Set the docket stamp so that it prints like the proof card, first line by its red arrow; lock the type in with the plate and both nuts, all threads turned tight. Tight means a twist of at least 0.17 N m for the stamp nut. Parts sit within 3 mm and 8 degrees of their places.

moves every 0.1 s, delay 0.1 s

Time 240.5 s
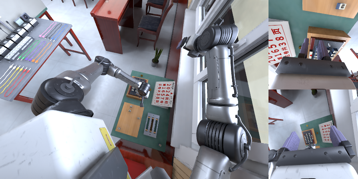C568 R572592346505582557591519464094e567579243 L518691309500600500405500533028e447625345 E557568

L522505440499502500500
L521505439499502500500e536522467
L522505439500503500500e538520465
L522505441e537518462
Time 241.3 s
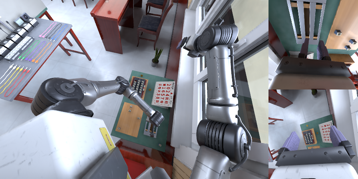C568 R572592347505582557591519464094e567579243 L536695259500600500408500539028e477642315 E557568

L521505440500503500500e530505449
L522505439e529502447
L522506440499502500500e527498446
L519511445499502499500e522496448
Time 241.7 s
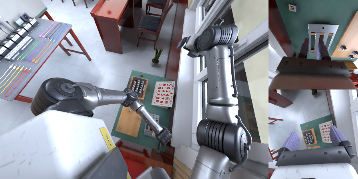C568 R572592347505582557591519464094e567579243 L545698234499600500409499542028e490644294 E557568

L515519455e516496453
L511523469500501500500e511496463
L506520484500501500500e507496478
L503513495e504497491
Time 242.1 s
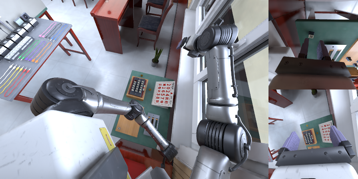C568 R572592346505582556591519464094e567579243 L551704214500600500410500544028e497643274 E557568

L501506500e502499499
L500502500
hold
hold
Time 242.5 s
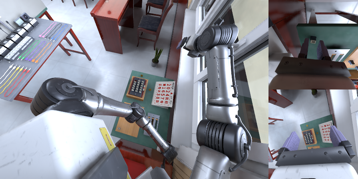C568 R572592346505582557591519464094e567579243 L552708213500600500410500544028e498642271 E557568

hold
L499503500
L499507500e503497501
L499512500500501500500e507495500
L500514500e508494499
